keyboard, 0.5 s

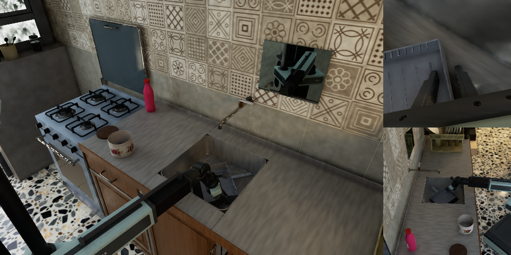R 137 1058 896, 48 88 7, 14 0 -99, 33. Camera 1816, -2 57 82, 100 4 0

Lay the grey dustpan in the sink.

> r25
